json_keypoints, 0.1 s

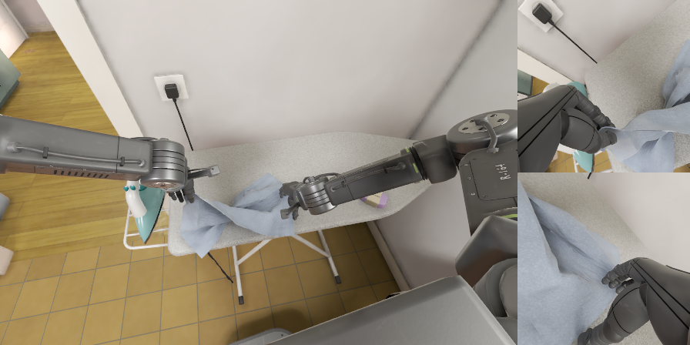R 454 -217 894, -4 0 -100, 100 5 -4, 71, tips 12 -2 104, 17 80 105, 4 84 105, -10 81 102, -23 81 90. L 475 43 1032, -20 -1 -98, -98 -5 20, 0, tips 13 -31 105, 18 -43 106, 3 -38 105, -10 -38 102, -24 -40 92. Camera 124 -21 1533, 59 -18 -79, -29 -96 0
{"right": {"points": [458.8, -216.6, 1013.9, 408.1, -219.1, 896.0, 499.2, -214.1, 892.1], "thumb": [12.4, -1.8, 104.3], "index": [17.4, 80.4, 105.3], "middle": [3.5, 83.8, 105.2], "ring": [-10.5, 81.1, 102.1], "little": [-23.2, 80.6, 89.5]}, "left": {"points": [499.3, 44.9, 1149.5, 465.3, 42.8, 1034.0, 484.9, 43.7, 1029.9], "thumb": [12.8, -31.4, 104.8], "index": [17.7, -42.6, 105.6], "middle": [3.3, -37.5, 105.5], "ring": [-10.4, -38.1, 102.5], "little": [-23.5, -39.6, 91.6]}}

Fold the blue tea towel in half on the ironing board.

{"right": {"points": [460.4, -219.0, 1009.5, 408.0, -221.2, 892.5, 498.1, -217.1, 887.0], "thumb": [12.5, -1.7, 104.3], "index": [17.6, 80.3, 104.5], "middle": [0.5, 81.7, 105.9], "ring": [-10.4, 80.8, 101.9], "little": [-23.3, 81.6, 89.5]}, "left": {"points": [501.1, 42.4, 1148.7, 467.0, 40.4, 1033.3, 486.6, 41.3, 1029.2], "thumb": [14.0, -47.9, 98.7], "index": [16.6, -32.1, 101.5], "middle": [3.9, -33.4, 103.1], "ring": [-10.4, -38.8, 102.4], "little": [-23.5, -40.3, 91.6]}}
